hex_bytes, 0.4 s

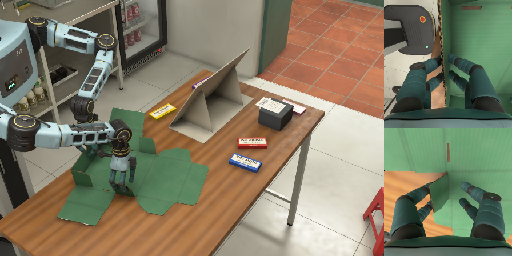R -255 1148 1165, -3 99 -11, 28 11 95, 45, tips 18 -30 131, 19 30 131, -19 31 131, -19 -30 131. L -408 1156 1352, 0 100 0, 96 0 -28, 0, tips 19 5 130, 19 -7 130, -19 -6 130, -19 6 130. Base. Camera 1984, 0 61 79, 100 0 0

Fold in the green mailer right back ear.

7F3A568456C37F58009B28117FD8068008008008008008008007FE80E8008057F9800800800FFF800800800800800800800800800800800800800800800
